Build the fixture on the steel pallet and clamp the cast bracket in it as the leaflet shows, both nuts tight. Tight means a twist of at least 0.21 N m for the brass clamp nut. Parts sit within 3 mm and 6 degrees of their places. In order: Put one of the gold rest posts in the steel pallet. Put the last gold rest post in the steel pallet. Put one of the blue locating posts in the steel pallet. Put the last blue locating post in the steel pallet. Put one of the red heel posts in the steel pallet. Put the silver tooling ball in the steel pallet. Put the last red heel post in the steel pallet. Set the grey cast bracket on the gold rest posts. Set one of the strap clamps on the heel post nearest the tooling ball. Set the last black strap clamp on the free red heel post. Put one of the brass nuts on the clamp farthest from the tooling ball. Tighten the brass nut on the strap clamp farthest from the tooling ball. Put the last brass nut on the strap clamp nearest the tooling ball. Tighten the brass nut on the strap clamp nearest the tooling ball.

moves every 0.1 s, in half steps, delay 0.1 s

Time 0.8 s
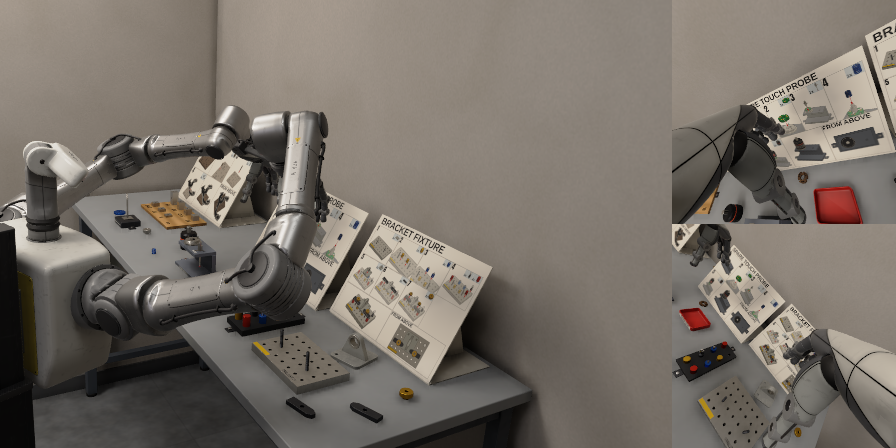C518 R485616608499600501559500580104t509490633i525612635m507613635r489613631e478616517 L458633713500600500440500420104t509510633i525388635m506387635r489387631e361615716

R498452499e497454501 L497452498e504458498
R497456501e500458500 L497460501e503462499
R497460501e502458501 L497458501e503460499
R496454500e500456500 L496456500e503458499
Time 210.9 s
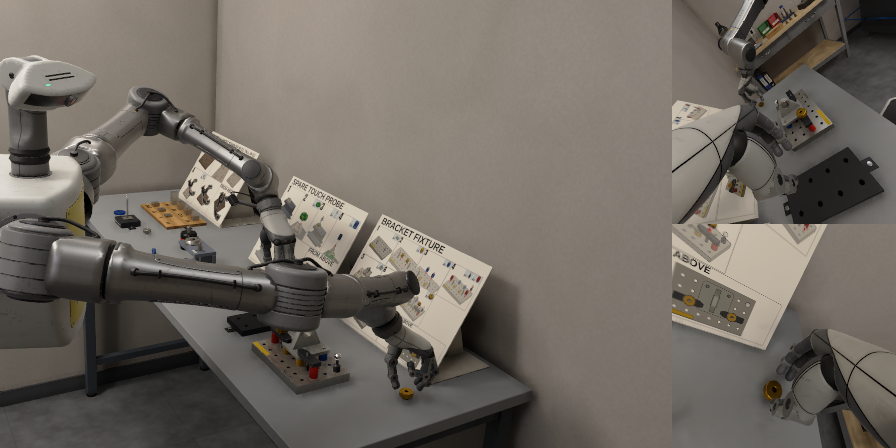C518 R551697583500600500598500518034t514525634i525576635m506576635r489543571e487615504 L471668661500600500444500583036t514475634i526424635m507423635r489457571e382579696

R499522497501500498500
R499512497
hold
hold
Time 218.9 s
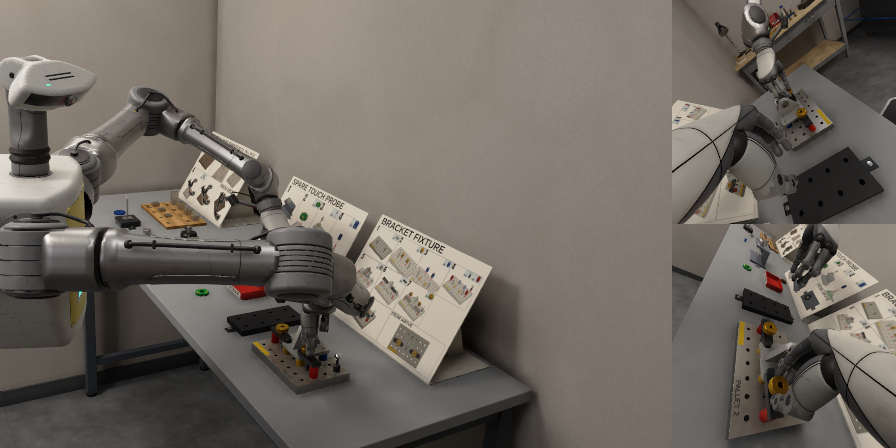C518 R497685597500600500498500600021t515531634i526570635m507568635r489547560e489598494 L472668661500600500444500583036t514475634i526424635m507423635r489457571e382579696

R495498497500500500500t501512497i499493498m500496498
Rt500504499i499497499m500498499
R494498499500498500500t500499500i500501500m500501500
R494498499500490500500
R494498499500476500500t500499500i500501500m500501500
R497500498500442500500i500501500m500501500
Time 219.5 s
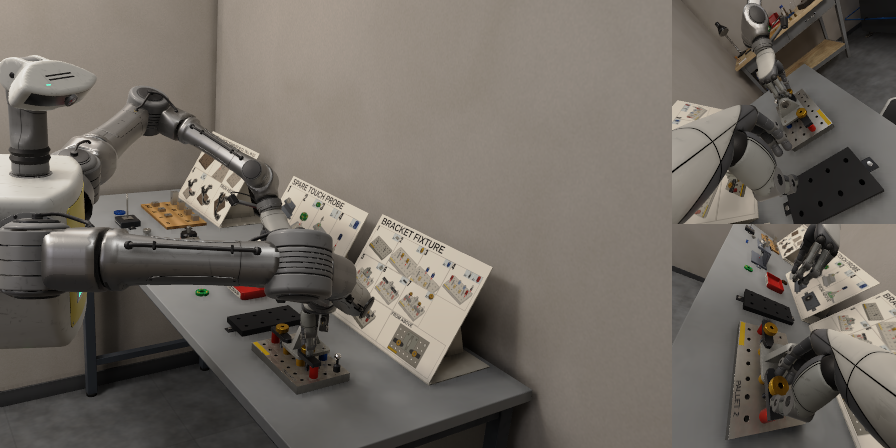C518 R496685597500600500493500600025t515529634i526571635m507569636r489547560e489601494 L472668661500600500444500583036t514475634i526424635m507423635r489457571e382579696

R497500498500408500500t500498500i500503500m500503500
R499500497499390502500t500498500
R498500499499386502500m500502500
R497498501500386500500
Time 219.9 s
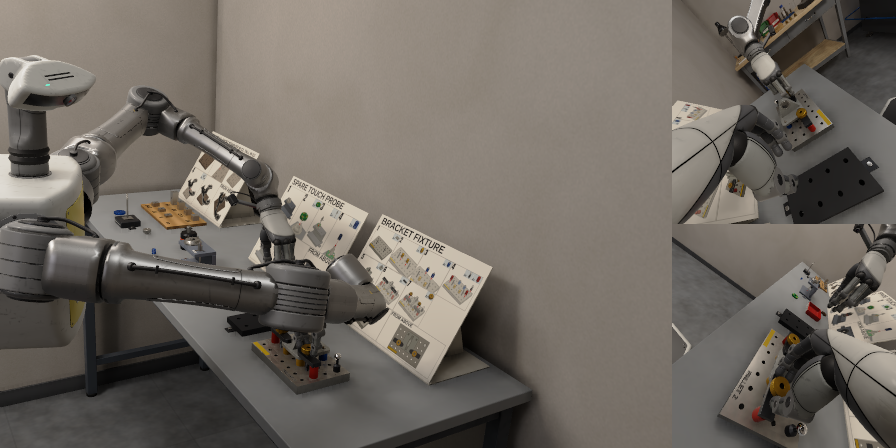C518 R496685597500600500434500575030t515527634i526574635m507572636r489547560e487616505 L472668661500600500444500583036t514475634i526424635m507423635r489457571e382579696

R497496501500386500500m500502500r500498505
R497496498498388499500r500497507
R497496498498388499500r500497507
R495498497497386498500r500499506
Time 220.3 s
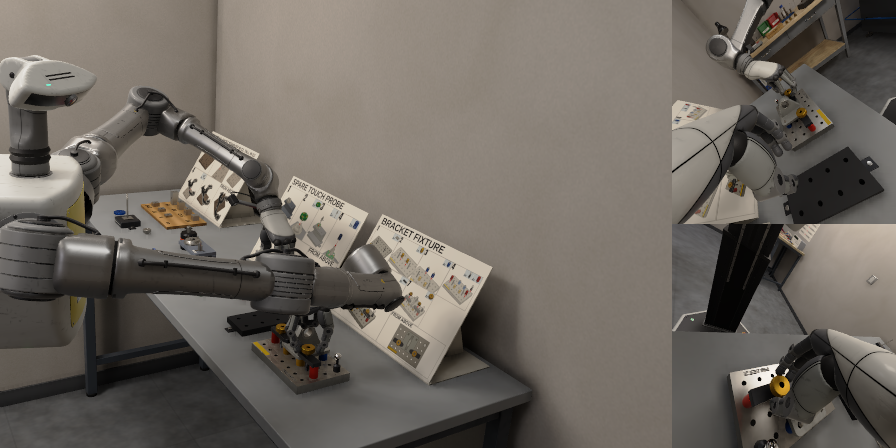C518 R496686597499600501401499514031t515526634i526574635m507574636r489544565e481618525 L472668661500600500444500583036t514475634i526424635m507423635r489457571e382579696

R495496497497386498500e401522644
R494492499498388496500e425504602
R494488499498386496500r500500501e461464556
R493492492498386496500i499500500e497430521
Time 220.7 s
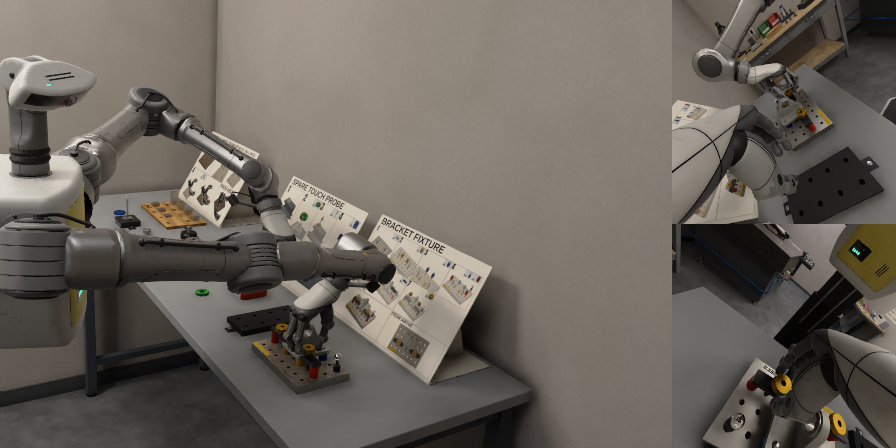C518 R496686598499600502421500439032t515526634i526575635m507575636r489543571e465619550 L472668661500600500444500583036t514475634i526424635m507423635r489457571e382579696

R498496487498388496500e511428502
R498496492499388497500e520446486
R499494495499386497500e525454473
R498492499501386498500
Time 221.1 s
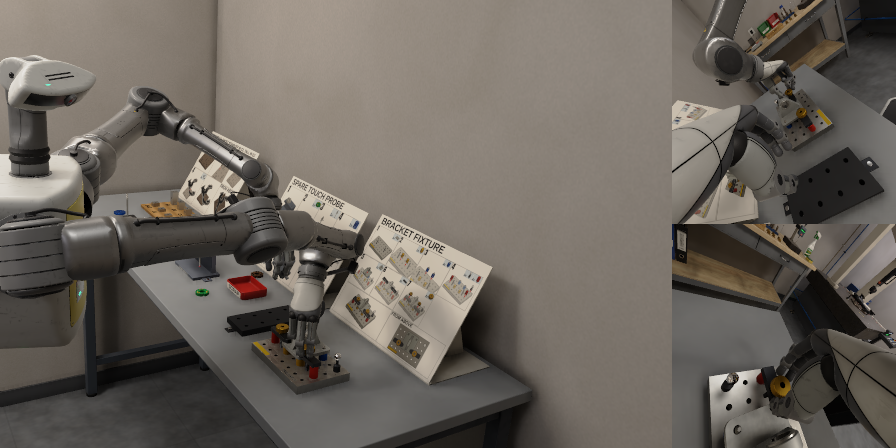C518 R496686597499600500490500400032t515526634i525575635m507575636r489543571e468604550 L472668661500600500444500583036t514475634i526424635m507423635r489457571e382579696

R500494500501388498500e521440468
R498496499499388497500
R498496499500388500500
R499496497500390500500
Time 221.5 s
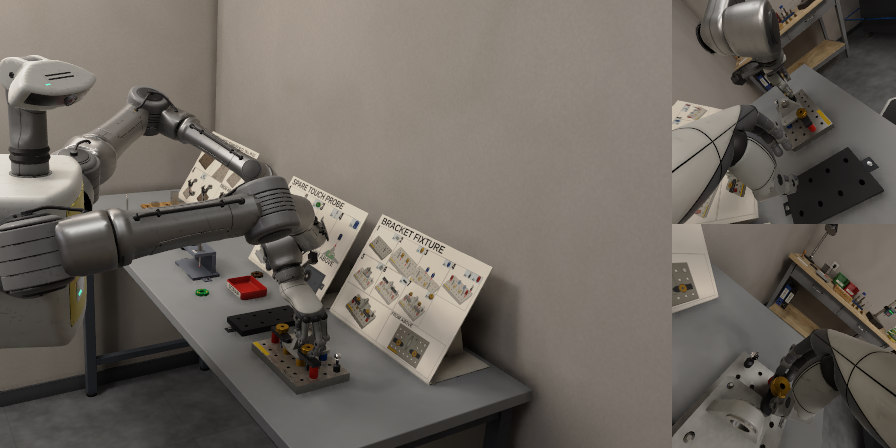C518 R496686597501600500574500432032t515526634i525575635m507575636r489543571e474588540 L471668661500600500444500583036t514475634i526424635m507423635r489457571e382579696

R499496497500390500500
R498498496502388501500
R499496497502388501500
R500496496502390501500
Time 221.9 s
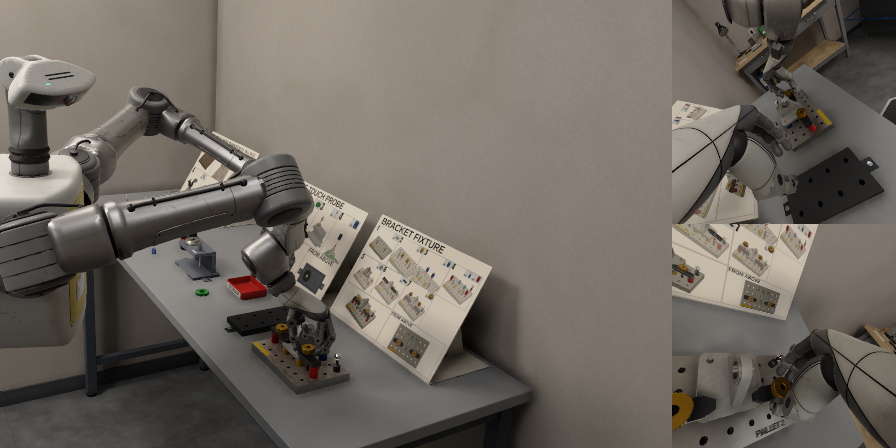C518 R496686597500600499600500497032t515526634i525575635m507575636r489543571e477580531 L472668661500600500444500583036t514475634i526424635m507423635r489457571e382579696

R499498497502392501500
R499498497503406502500
R499498497503428502500
R501496498504460500500
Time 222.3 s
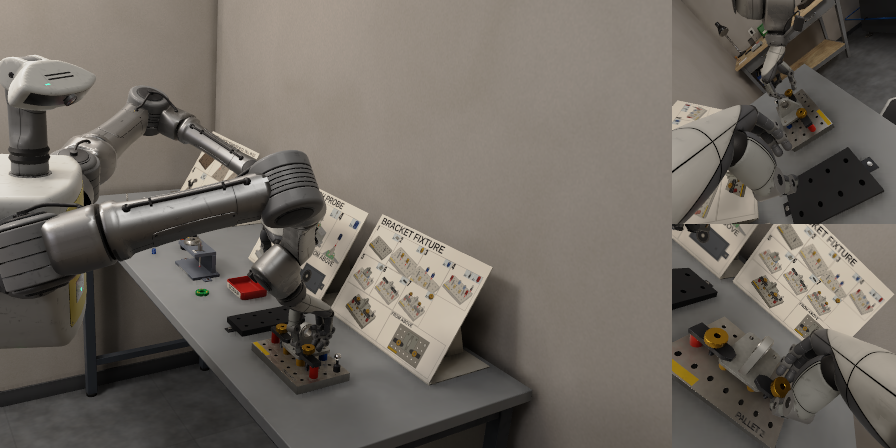C518 R496686597500600499575501566032t515526634i525575635m507575636r489543571e482576517 L472668661500600500444500583036t514475634i526424635m507423635r489457571e382579696

hold
hold
hold
hold
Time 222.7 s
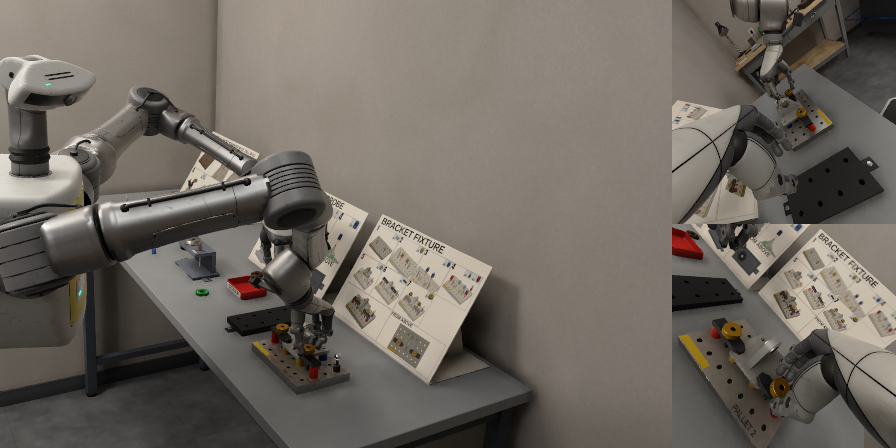C518 R496685597501600500561499579032t515526634i525575635m507575636r489543571e483575514 L471668661500600500444500583036t514475634i526424635m507423635r489457571e382579696

R499498497500500500500
Rt501504500i500496500m500496500
R498500496499500502500t501505500i500495500m500494500
R499502495499502502500t500502500i500495500m500494500
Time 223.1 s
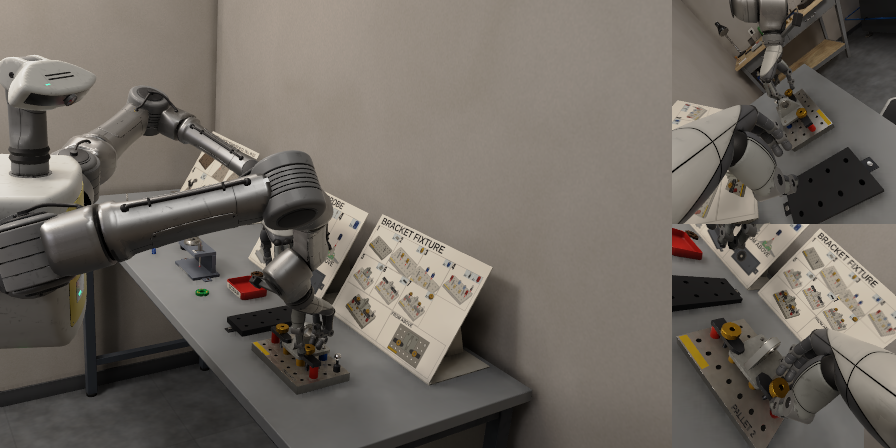C518 R496685597500600500562500579031t515527634i525574636m507574636r489543571e483575514 L472668661500600500444500583036t514475634i526424635m507423635r489457571e382579696

Rt500499500i500495500m500494500
R499500497500508500500i500495500m500499500
R498498496500518500500t501505499i500498499m500498499
R498500496500544500500t501513497i499497498m500496497r500500498e496510523
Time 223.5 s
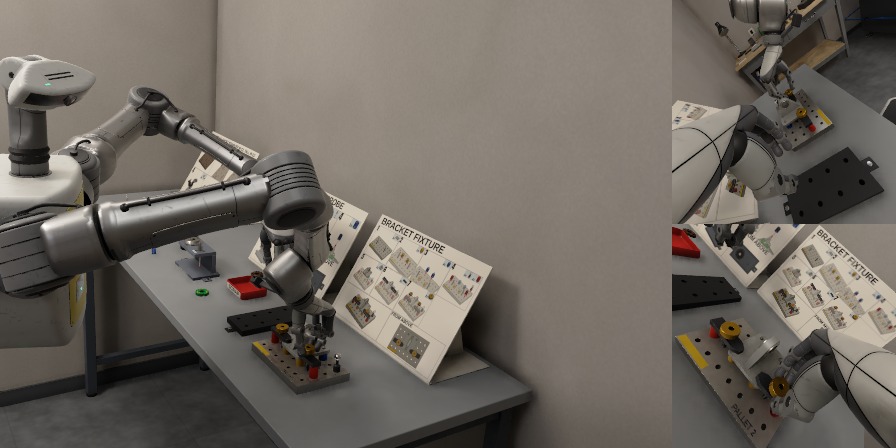C518 R496686597499600500565501576025t515527634i526568636m507568636r489543571e483575514 L472668661500600500444500583036t514475634i526424635m507423635r489457571e382579696

R498500496500578500500t502517496i499495498m500493497r500500497
R497498498501602498500t501514497m500494498r500500497
R498498499499612497500t501515497i499494499m500494498r500500497
R498498499498614499500t501516496i499492498m499492497r500500497e472532588
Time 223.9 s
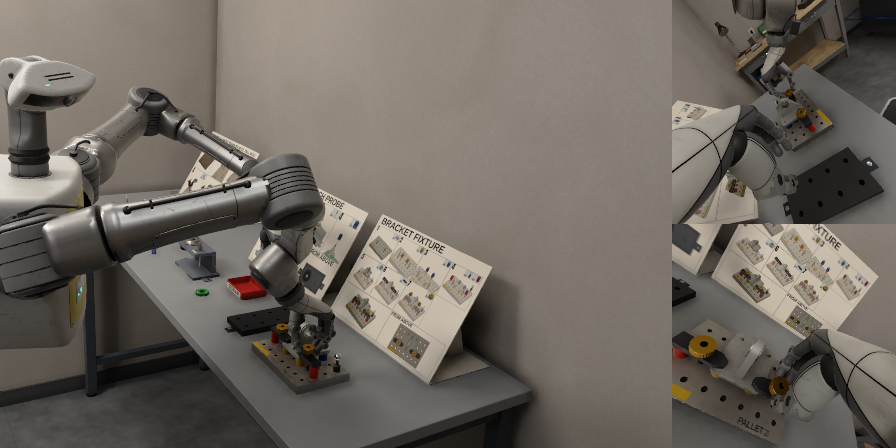C518 R496686597499600501592501538022t515530634i526569635m507568635r489543568e481578521 L471668661500600500444500583036t514475634i526424635m507423635r489457571e382579696

R498498499498614499500t501517495r500500497
R498498499498612499500t501517495r500500497
R498498499498612499500t501517495m500493497r500501497
R498498499498612499500t501517495r500501497
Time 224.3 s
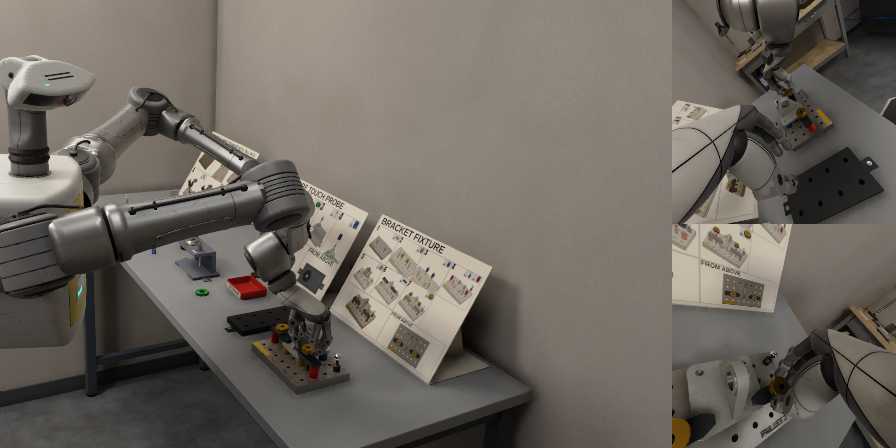C518 R496686597500600501587501450021t515530634i526568635m506567635r489543564e475588539 L471668661500600500444500583036t514475634i526424635m507423635r489457571e382579696

R498498499498612499500t501517495
R498498499500612500500t501517495r500501498
R500498500500612500500t501517495
R501498498500612500500t501516496r500502499
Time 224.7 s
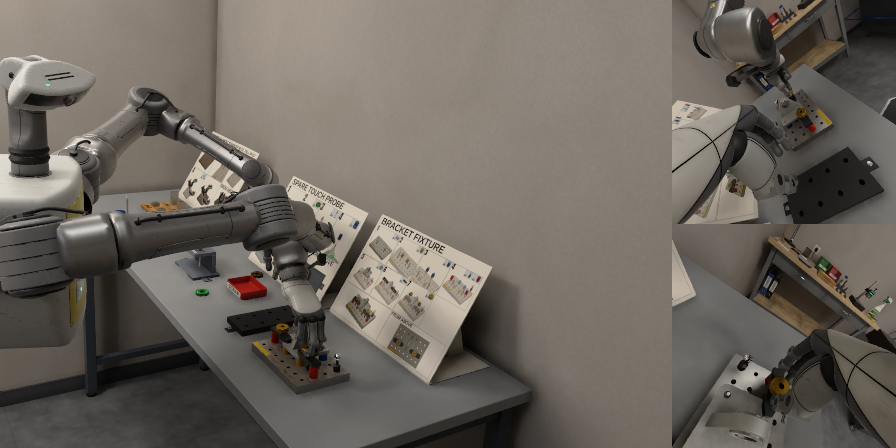C518 R496686597500600500534500406021t515530634i526568635m506568635r489545561e472599545 L472668661500600500444500583036t514475634i526424635m507423635r489457571e382579696

R499498497501612498500t501516496
R499500497501612498500t501516495i498492497
R500500496501614498500t501515495
R499500495501614498500t501515495i498491497m500491496
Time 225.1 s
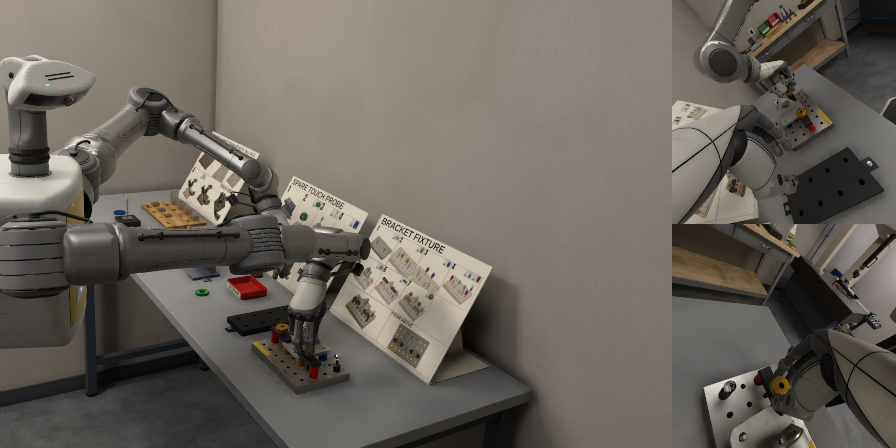C518 R496686597500600500447500415021t515532634i526569635m506569635r489547560e465617552 L471668661500600500444500583036t514475634i526424635m507423635r489457571e382579696

R499500495501612498500t501514496i498490497e528520459
R499500495503612499500t501514496
R500500493503614499500t500514496m500491497e580474382
R499498495504614500500t501514496
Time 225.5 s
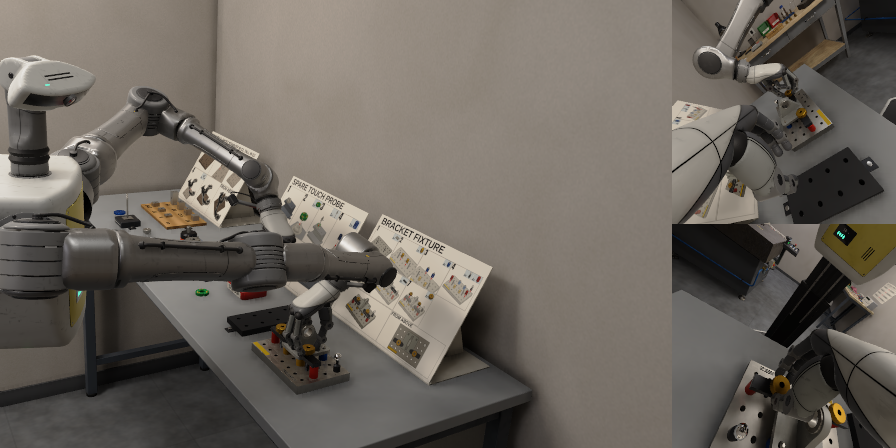C518 R496686597501600498405501469021t515531634i526570635m506568635r489547560e472618542 L471668661500600500444500583036t514475634i526424635m507423635r489457571e382579696

R499498495503614502500t501515496
R500498496504614500500t501515496
R500498496504614500500t501516496
R499500495504614500500t501516496
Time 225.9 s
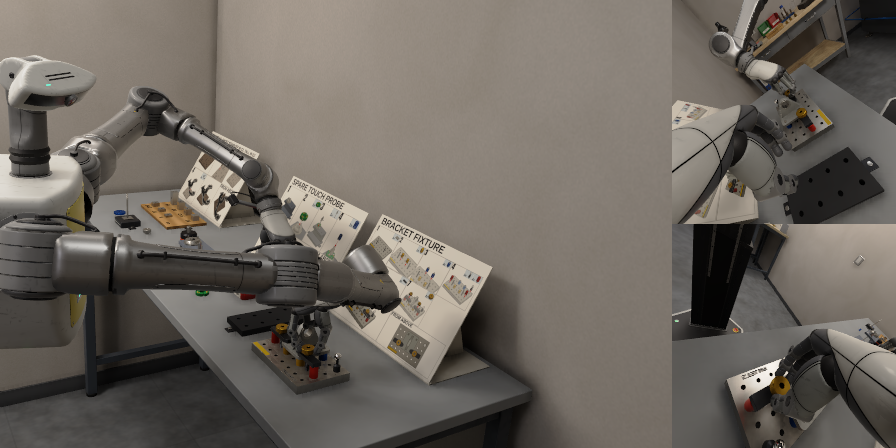C518 R496686597501600498412502547021t515531634i525569635m507568635r489547560e485612515 L472668661500600500444500583036t514475634i526424635m507423635r489457571e382579696

R499500495504614500500t501516496
R498498496503604499500t501516496i499492498
R498498496503586499500t500516496e501412487
R498498496504558500500t500516495m500492497
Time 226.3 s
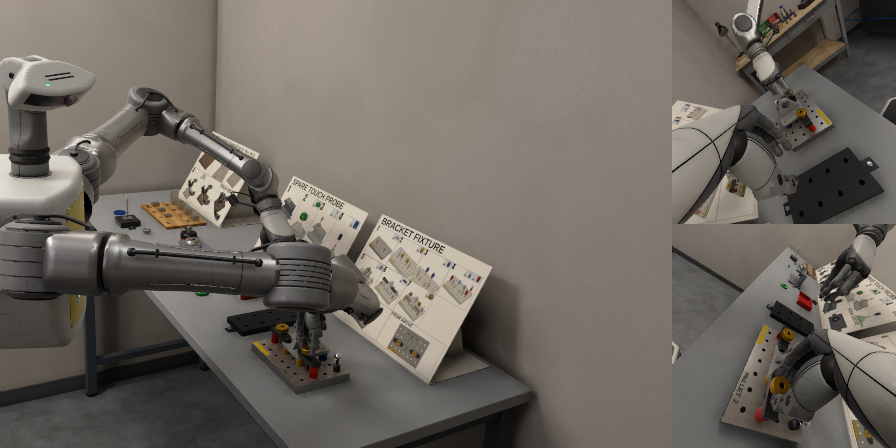C518 R496686597500600498479502598021t515530634i526568635m507568635r489547560e489597497 L472668661500600500444500583036t514475634i526424635m507423635r489457571e382579696

R498498496503528499500t501516495
Rt500516495
Rt500516495
Rt500516496
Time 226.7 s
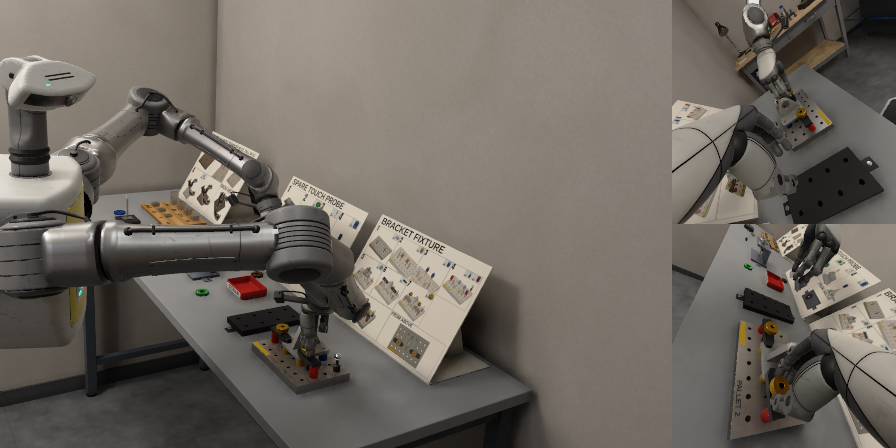C518 R496686597500600499498501600021t515531634i526569635m507568635r489547560e488592498 L472668661500600500444500583036t514475634i526424635m507423635r489457571e382579696

Rt500508498i499496499m500496499
Rt500499500i500499500m500499500
R497498498500494500500i500501500m500501500
R497498498500486500500
R499500497500460500500t500500499i500501500m500501500
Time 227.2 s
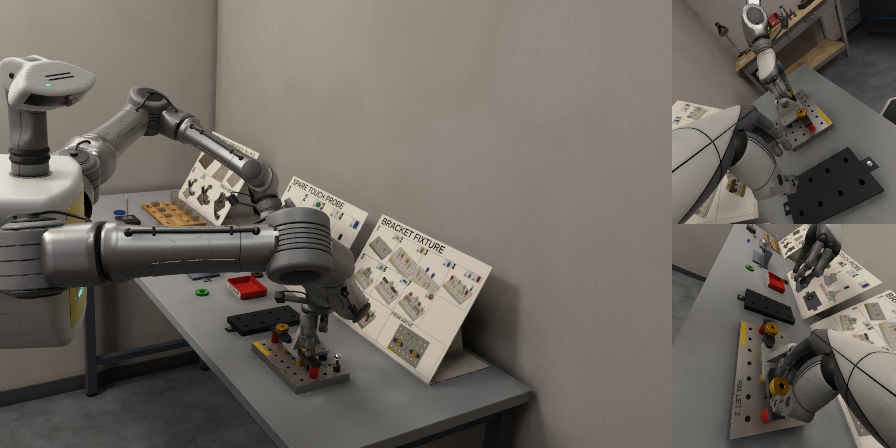C518 R496686597500600499493501600025t515529634i526570635m507570636r489547560e489594498 L472668661500600500444500583036t514475634i526424635m507423635r489457571e382579696

R499500497500424500500t500499500i500501500m500501500
R499500497500396500500t500497500i500503500m500503500
R498498499502388501500m500503499
R498498499499388502500t500499500
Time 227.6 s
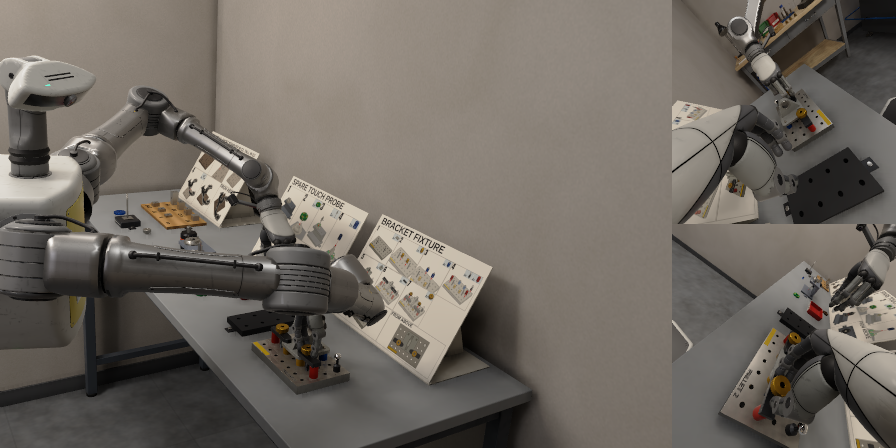C518 R496686597500600500434500575030t515526634i526573635m507573635r489547560e488610504 L472668661500600500444500583036t514475634i526424635m507423635r489457571e382579696

R498498499499388502500i500501500r500499502
R497496501498388499500i500501500m500501500r500498505
R496496500498388499500r500497507
R497498498497386498500r500498507
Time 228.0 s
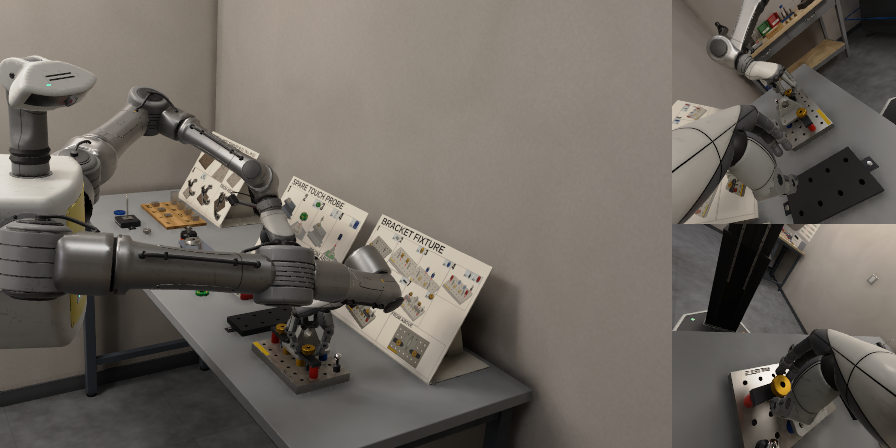C518 R496686597499600501400499504031t515526634i526574635m507574635r489544565e479616529 L472668661500600500444500583036t514475634i526424635m507423635r489457571e382579696

R497496498498386496500r500499505
R494494499498388496500r500500503e418518614
R495492497498388496500r500500502
R496492495499386495500e478454538
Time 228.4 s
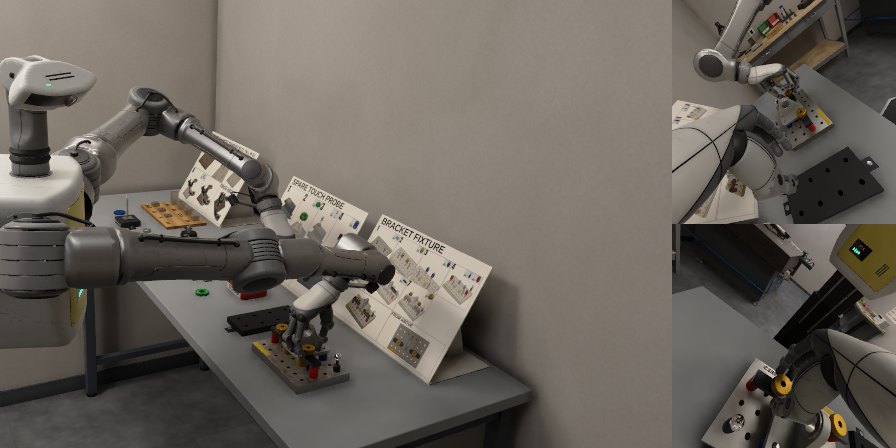C518 R496687598499600501421500439031t515526634i526574635m507574635r489543570e468618548 L472668661500600500444500583036t514475634i526424635m507423635r489457571e382579696

R496494491498386496500e500440512
R499494490499386497500e515442490
R501496494500386496500e523452481
R501494498500388496500
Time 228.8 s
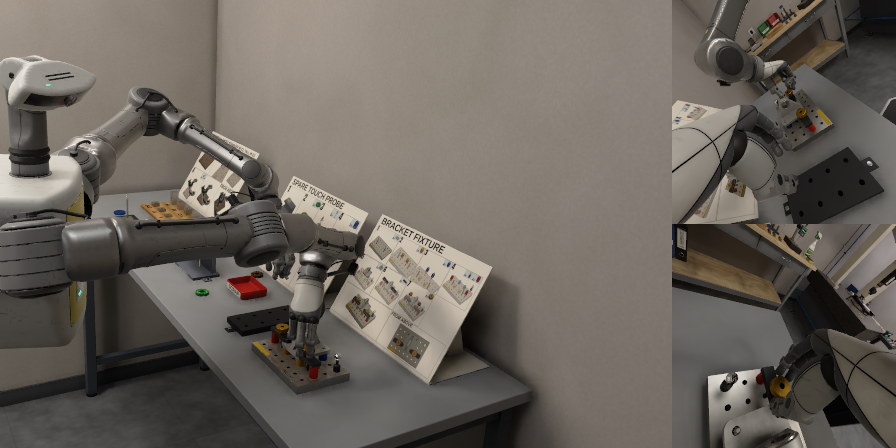C518 R496687597498600500491500400032t515526634i526574635m507574635r489543571e468607550 L472668661500600500444500583036t514475634i526424635m507423635r489457571e382579696

R500494500502386497500e521440471
R500494500501386498500
R498496499501388498500
R499496497501390498500
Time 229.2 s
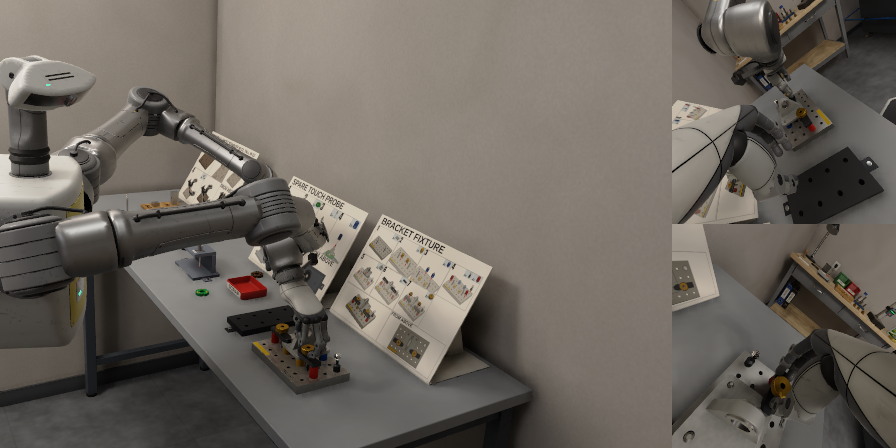C518 R496686597500600500567500425032t515526634i526574635m507574635r489543571e473594543 L471668661500600500444500583036t514475634i526424635m507423635r489457571e382579696

R498496496500390500500
R499496497500388500500
R499496497502388501500
R498498496502390501500
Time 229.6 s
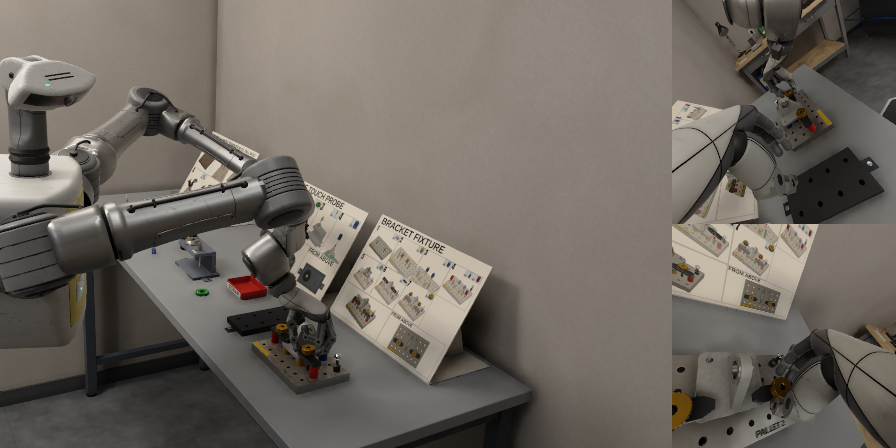C518 R496686597500600499600500497032t515526634i526574635m507574635r489543571e477581533 L472668661500600500444500583036t514475634i526424635m507423635r489457571e382579696

R498498496502390501500e522478425
R499498497502398501500
R500496496503414502500
R500496496503444502500
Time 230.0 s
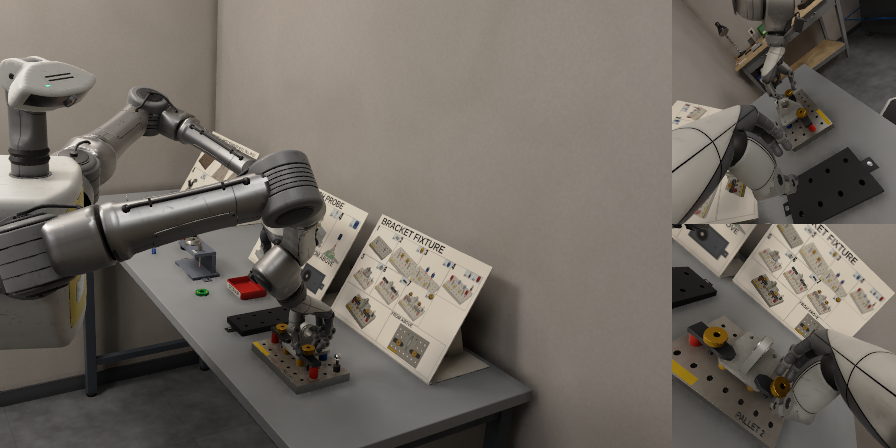C518 R496686597500600499570501572032t515526634i526574635m507574635r489543571e482575516 L472668661500600500444500583036t514475634i526424635m507423635r489457571e382579696

R501498498503474502500
R500498500
hold
hold
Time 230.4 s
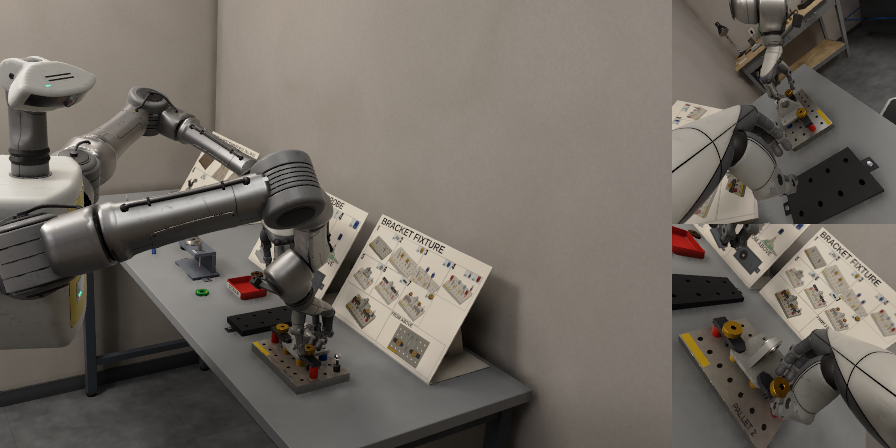C518 R496686597500600500561500579032t515526634i526574635m507574635r489543571e482575514 L472668661500600500444500583036t514475634i526424635m507423635r489457571e382579696

hold
hold
R498500496
hold
hold
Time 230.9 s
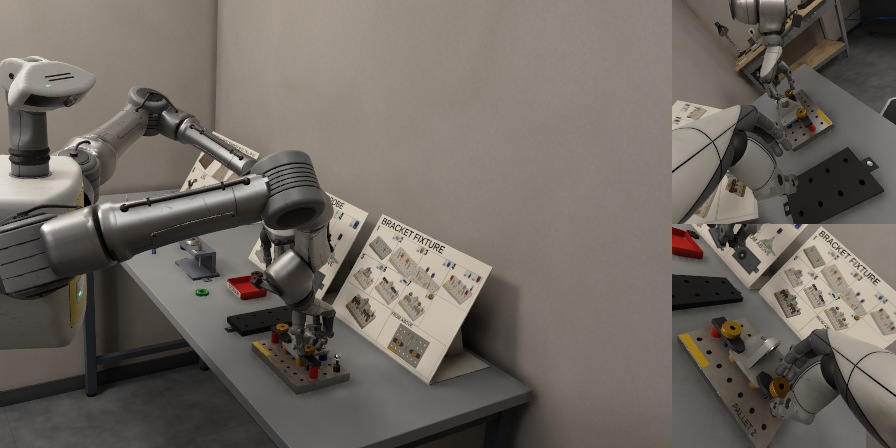C518 R496686597499600500561500579032t515526634i526574635m507574635r489543571e482575514 L472668661500600500444500583036t514475634i526424635m507423635r489457571e382579696

hold
Rt500502500i500496500m500497500
R498496496499502497500t501504500i500495500m500496500
Ri500495500m500496500
R497496498501504498500t500500501i500495500m500496500
R498498499500512500500t500498500i499499499m500496500
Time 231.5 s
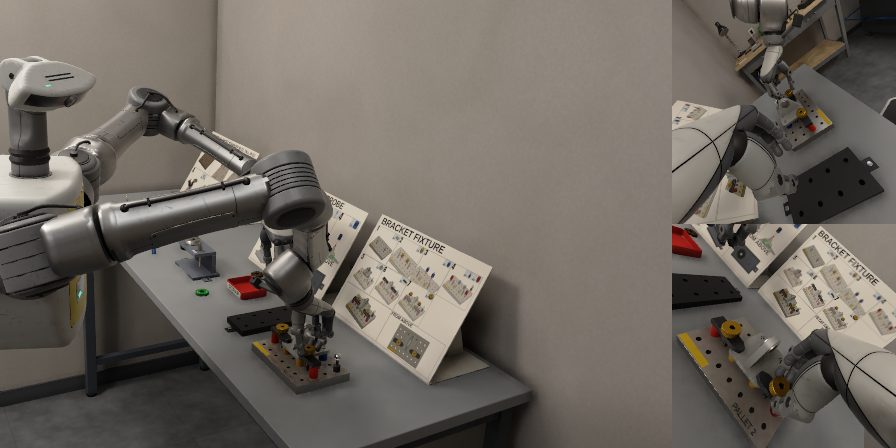C518 R496686597500600500562500578026t515528634i526570636m507571635r489543571e482575514 L472668661500600500444500583036t514475634i526424635m507423635r489457571e382579696

R497498498500528500500m500495500
R497500498500562500500t501506499i499497499m500499499e493512535
R497500498500592500500t501513498i499493499m500497498r500501498
R496498500498608499500t502518496i499490498m500494497r500500497
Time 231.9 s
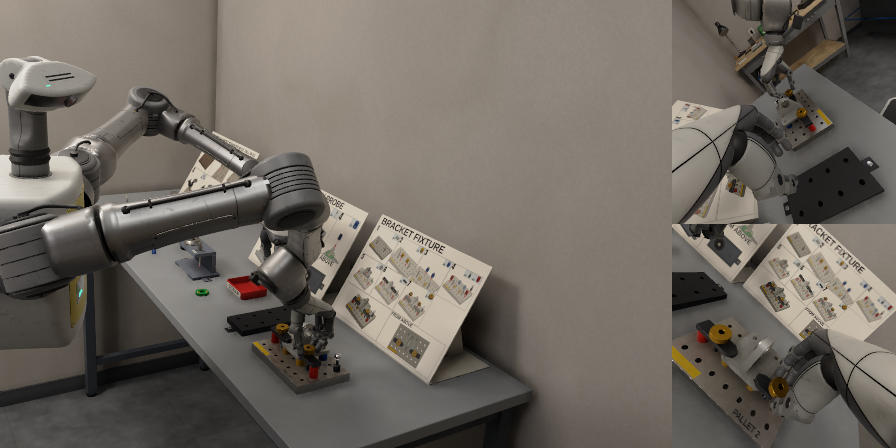C518 R496686597499600500583500555024t515528634i525569635m507568635r489543571e481577520 L472668661500600500444500583036t514475634i526424635m507423635r489457571e382579696

R497498498498614499500t501518495m499493497r500500497
R497498498499614497500t501518495i499490497m499492497r500500497
R498498499498612499500t501517495r500500497
R498498499498612499500t501517495r500500497
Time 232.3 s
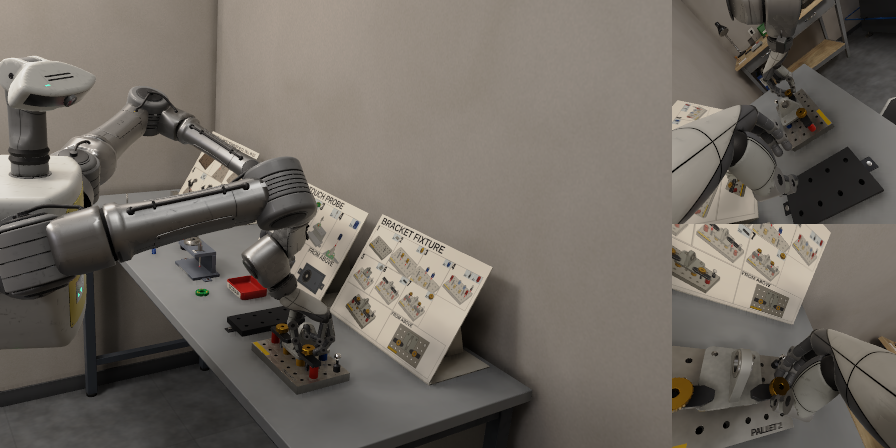C518 R496686597500600500598500479021t515530634i526567635m506567635r489544567e477584534 L472668661500600500444500583036t514475634i526424635m507423635r489457571e382579696

R498498499498614499500t501517495r500500497
R497498501498614499500t501518495r500501497
R497500501500612500500t501518495r500501497
R498498499500612500500t501517495
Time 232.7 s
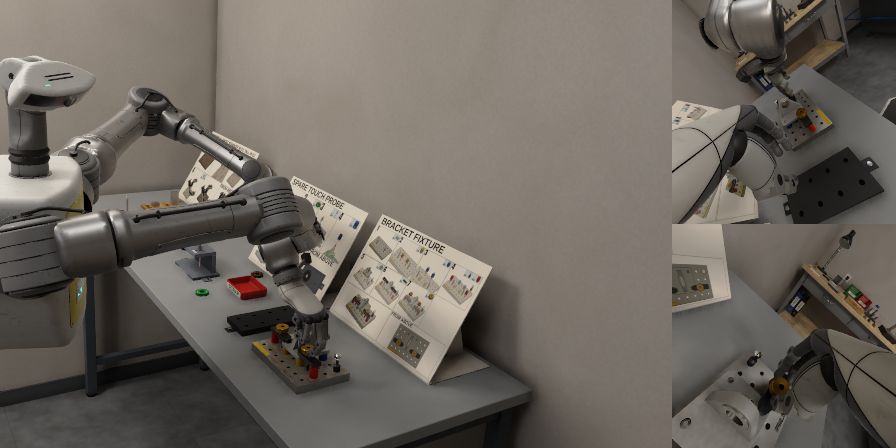C518 R496686597500600500560500420021t515530634i526567635m506567635r489544564e473594542 L472668661500600500444500583036t514475634i526424635m507423635r489457571e382579696

R498498499500612500500t501517495i498490497r500501498
R498500499500612500500t501517495
R498500499501614498500t501516496r499501499
R499500497501614498500t500516496r499501499
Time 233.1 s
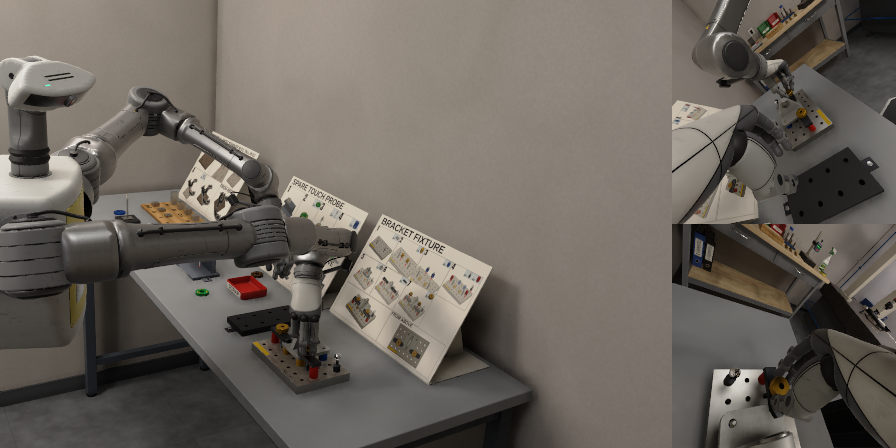C518 R496686597499600500485499401021t515530634i526568636m506568635r489545561e468609549 L472668661500600500444500583036t514475634i526424635m507423635r489457571e382579696

R499500497501612498500t500515496i498488496
R499500497501612498500t500515496
R500500496501612498500t500514496i497487496e554502427
R499502495503612499500t500514496
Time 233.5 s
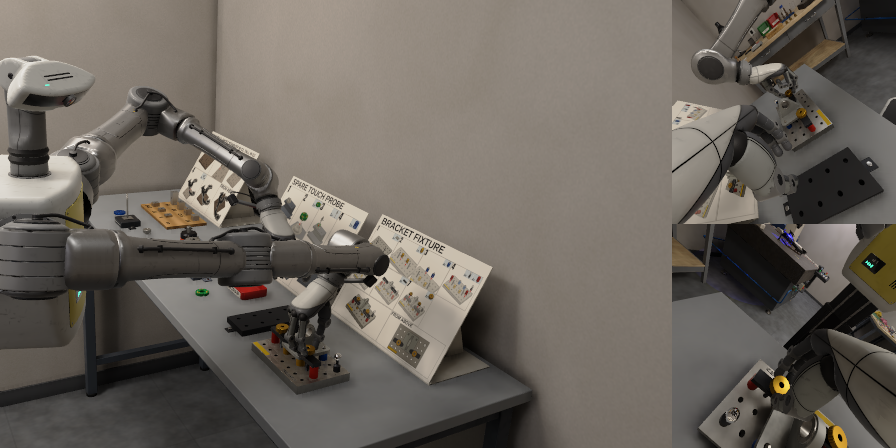C518 R496686597500600499418499443021t515532634i527569636m506569635r488546560e464621552 L471668661500600500444500583036t514475634i526424635m507423635r489457571e382579696

R497502489502616501500t500512496i496484495
R499500495504616500500t500515496i498487496m501493498
R499500495504614500500t500515496
R500498496504614500500t500516495e541486369
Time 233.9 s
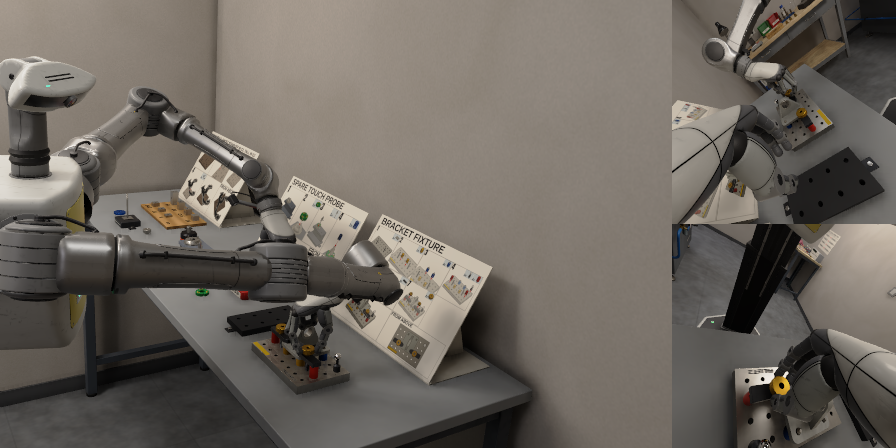C518 R496686597501600498402501519021t515530634i526568635m506567634r488546560e481616525 L472668661500600500444500583036t514475634i526424635m507423635r489457571e382579696

R500500496504614500500t500516496m500494498
R499500495504614500500t500516495
R499500495504612500500t500516495
R498500496503596499500t500516495
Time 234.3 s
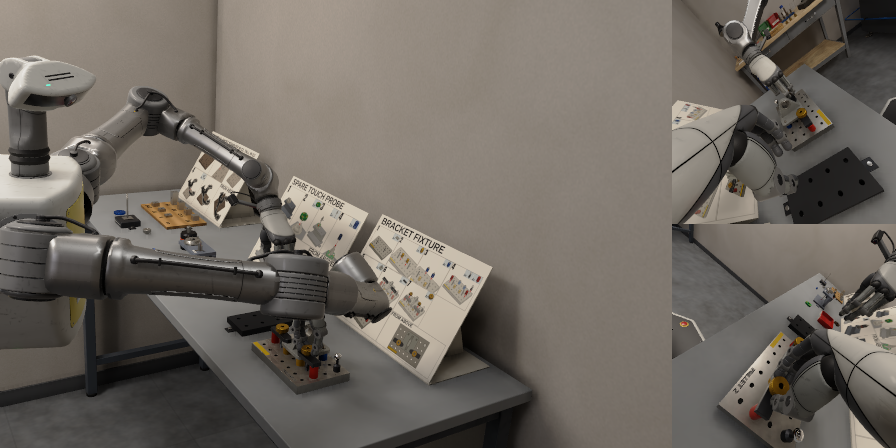C518 R496686597501600499446501584021t515530634i527567635m507567635r488546560e488610500 L471668661500600500444500583036t514475634i526424635m507423635r489457571e382579696

R498498496503574499500t500516496
R498498496503542499500t500516496
R496498495503516499500t500517495
Rt500517495m500495498
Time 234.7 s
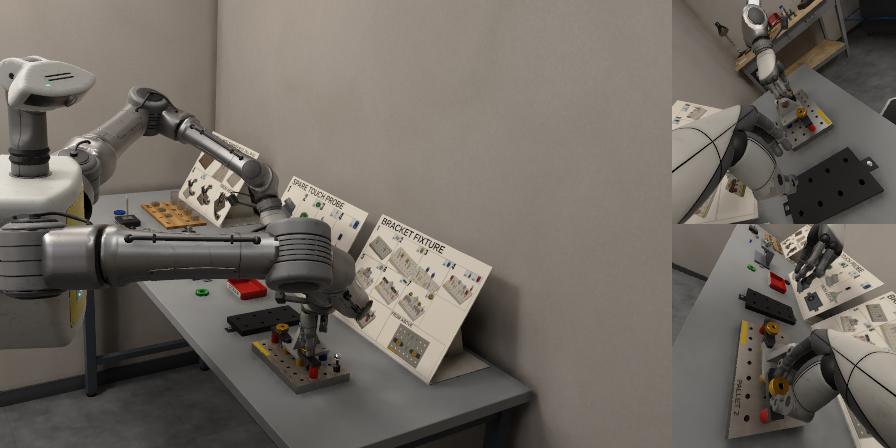C518 R496686597500600500497500600021t515530634i527567635m507567635r488546560e489595497 L471668661500600500444500583036t514475634i526424635m507423635r489457571e382579696

Rt500517495
R498498496t500517496
Rt500516496i497488496
Rt500516496
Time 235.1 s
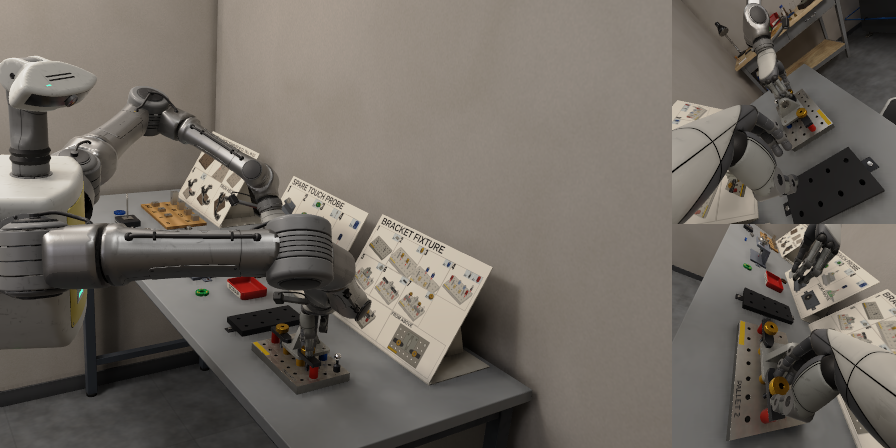C518 R496686597500600500498500600021t515530634i527567635m507568635r488546560e489594497 L472668661500600500444500583036t514475634i526424635m507423635r489457571e382579696

Rt500516495
Rt500514497i498490497
Rt500506499i499496499m500498500
Rt500499500i500501500m500501500
R498500496500492500500
R498500496500480500500t500499500
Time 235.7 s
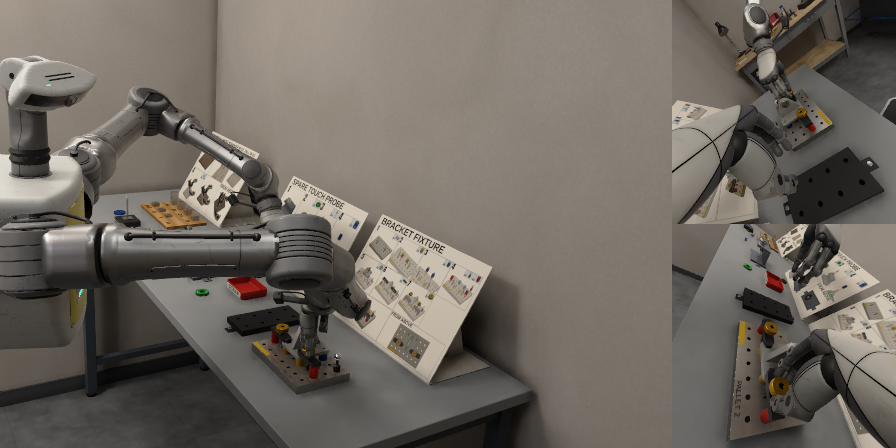C518 R496686597500600500497500600024t515529634i527569636m507569635r488546560e489594497 L472668661500600500444500583036t514475634i526424635m507423635r489457571e382579696

R498500496500450500500i500501500m500501500
R499500497500416500500t500498500i500502500m500502500
R499500497500396500500t499496500i500504500m500504500
R498498499500392500500t500497499
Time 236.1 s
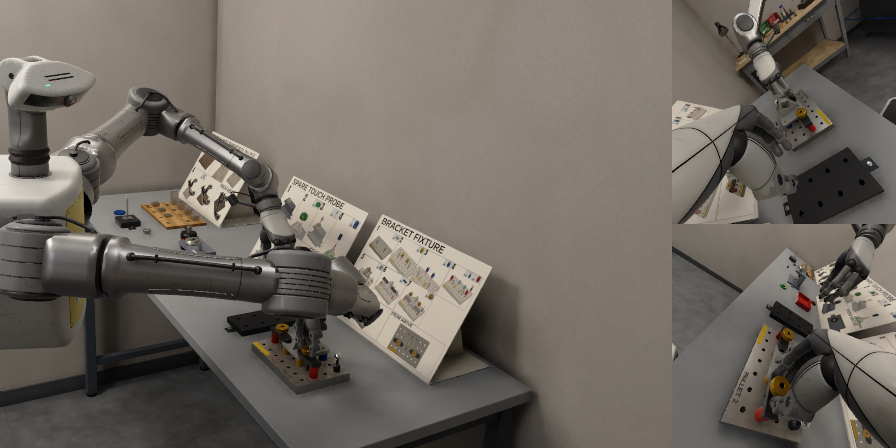C518 R496686597501600500455500589028t515527634i527571636m507571635r488546560e489607496 L472668661500600500444500583036t514475634i526424635m507423635r489457571e382579696

R497498501499392502500t500499500
R496498500499392502500t500501500i500502500m500502500r500499504
R496496500498392499500i499501500m500501500r501497507
R497496498498392499500t500501500r501497507
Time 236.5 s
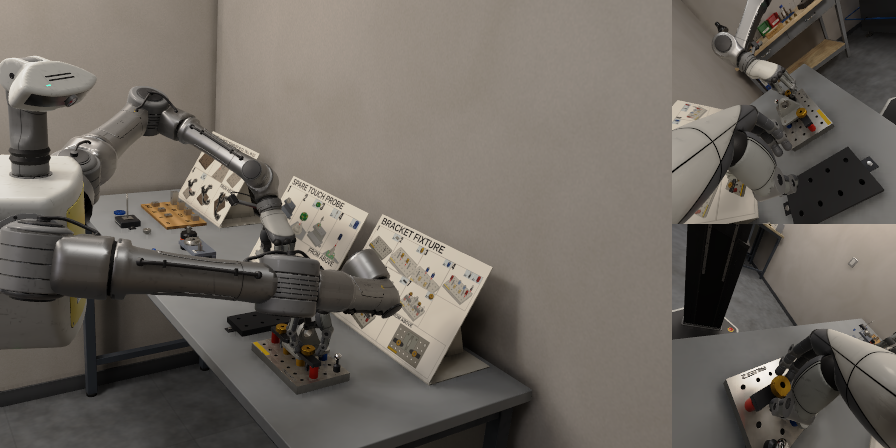C518 R496687597499600502403499523033t514526634i526575636m507575635r489545564e482617522 L472668661500600500444500583036t514475634i526424635m507423635r489457571e382579696

R498496499497392498500t500501500r500499506
R497498498497392498500r500500504
R494494499498392496500r500500503e413520618
R492492498499392495500
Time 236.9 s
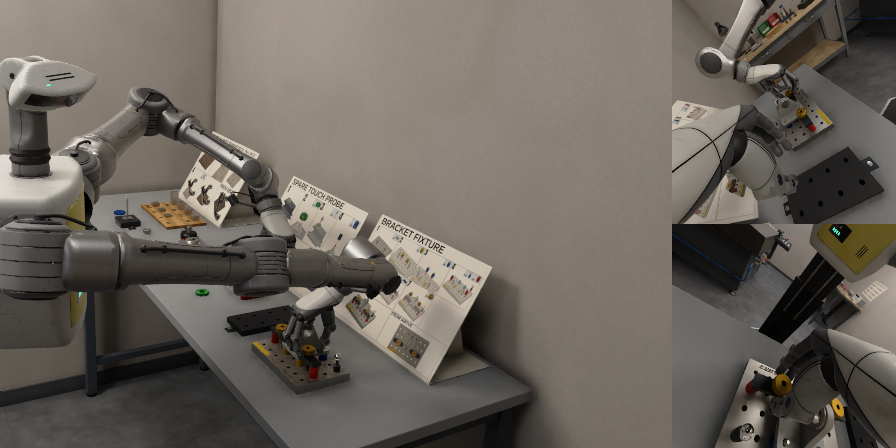C518 R496687598497600502414499448032t515526634i526575636m507575635r489543570e467620549 L472668661500600500444500583036t514475634i526424635m507423635r489457571e382579696

R496490495499392495500
R496496491498390496500e497436517
R497496489498390496500e513440498
R497496494499392497500e520450481
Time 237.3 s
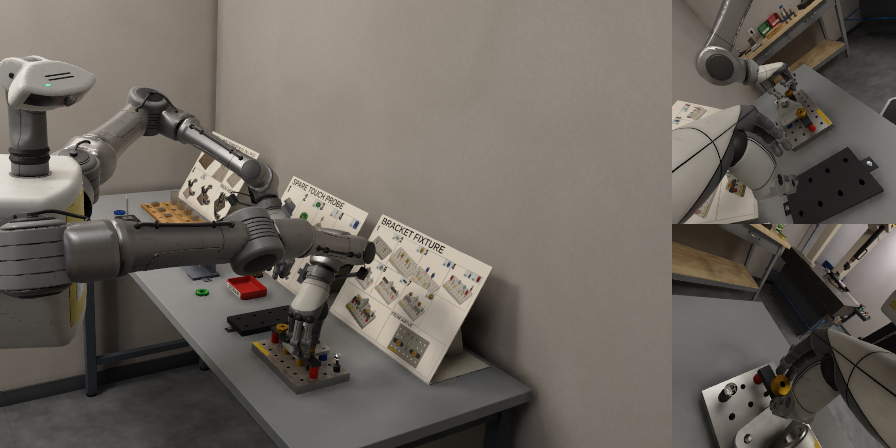C518 R496687597498600500467500406032t515526634i526575636m507575635r489543571e466611552 L472668661500600500444500583036t514475634i526424635m507423635r489457571e382579696

R499494497501392498500e524454475
R500494500501392498500
R500494500501392498500e522446466
R498496499501392498500
